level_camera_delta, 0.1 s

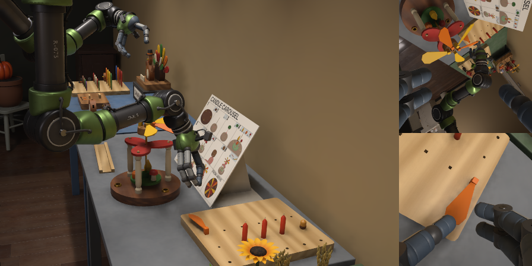R 6 542 1186, 22 84 -49, -49 -33 -80, 20, tips 0 -19 145, 12 18 147, -12 18 147. L -223 235 1662, 35 62 -71, 83 -55 -7, 70, tips 0 44 145, 12 -43 146, -12 -43 146. Base. Camera 685, 1 32 95, 100 -3 0

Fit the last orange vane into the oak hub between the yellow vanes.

R517539459502512498501t500501500i500500500m500500500 L500500500500500500501t500501500i500500500m500500500 B500500500
